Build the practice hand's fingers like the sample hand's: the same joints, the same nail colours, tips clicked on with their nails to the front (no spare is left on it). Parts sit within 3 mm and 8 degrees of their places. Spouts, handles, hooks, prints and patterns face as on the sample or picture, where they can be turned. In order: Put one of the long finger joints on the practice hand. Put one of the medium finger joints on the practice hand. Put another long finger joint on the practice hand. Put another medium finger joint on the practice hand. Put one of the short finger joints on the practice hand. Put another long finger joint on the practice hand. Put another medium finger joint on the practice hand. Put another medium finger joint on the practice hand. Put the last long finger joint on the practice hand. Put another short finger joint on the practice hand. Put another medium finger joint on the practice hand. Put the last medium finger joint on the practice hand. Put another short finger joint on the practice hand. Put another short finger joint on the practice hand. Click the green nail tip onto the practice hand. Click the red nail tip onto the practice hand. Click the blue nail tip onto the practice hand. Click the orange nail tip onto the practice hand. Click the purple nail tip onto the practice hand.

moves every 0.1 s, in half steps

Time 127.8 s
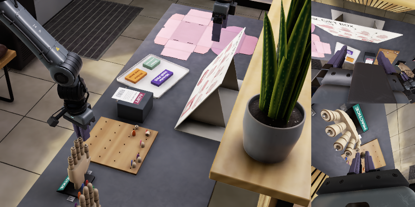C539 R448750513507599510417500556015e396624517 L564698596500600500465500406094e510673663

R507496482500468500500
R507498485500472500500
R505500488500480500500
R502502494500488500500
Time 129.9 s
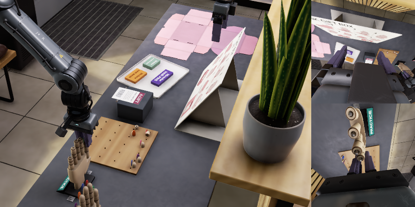C539 R450754509505599510406501535015e397631517 L563698596500600500465500406094e510673663

R499500502
R500496500
hold
hold
hold
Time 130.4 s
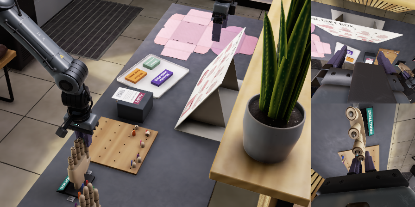C539 R450754509504599511406500535015e398631517 L564698596500600500465500406094e510673663

R500496500500500500512
hold
hold
hold
hold
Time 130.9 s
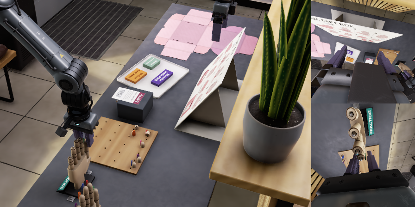C539 R450753509504599511406500535027e398630517 L564698596500600500465500406094e510672663

hold
R500498500
R500486500
R502472501
R506466505
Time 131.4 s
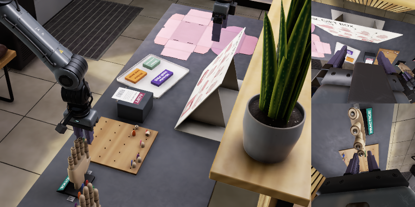C539 R450750509504599511406500535027e397628517 L564698596500600500465500406094e510673663

R514470514500498500500
R534486534499496502500
R554504550496496502500
R570520560496496502500
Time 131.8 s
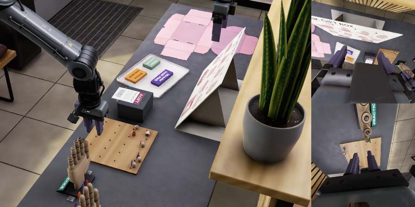C539 R457746516504599510405500533027e398630517 L563698596500600500465500406094e510673663

R571528564496494502500
R574532567496494502500e548584508
R573536566496494502500
R575538563494494501500
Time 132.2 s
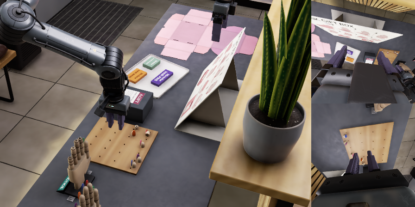C539 R474753530502600507404500529027e408649519 L564698596500600500465500406094e510673663

R571542564494494501500
R570546563496494502500
R570548560496494502500
R566550558494494501500
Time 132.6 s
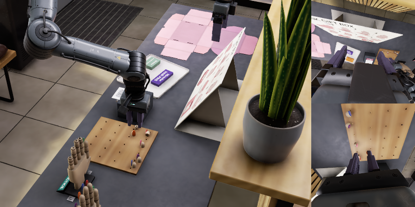C539 R491765546500600503403500523027e423666526 L564698596500600500465500406094e510673663

R559552554494496501500
R545550543497496500500
R531542526497496500500
R514528511
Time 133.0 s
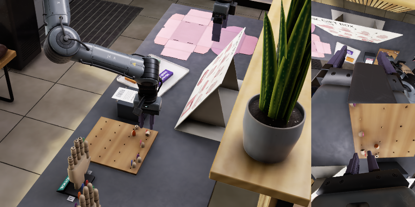C539 R500775554500600500402500521027e435675534 L564698596500600500465500406094e510673663

R506516505
hold
hold
hold
hold
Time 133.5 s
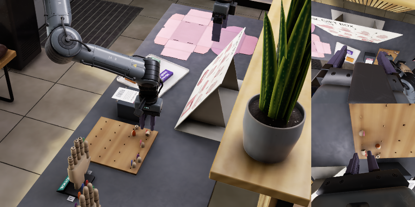C539 R501776554500600500402500520027e436676535 L564698596500600500465500406094e510673663

R500514500
R500530500
R499540502
R500542500
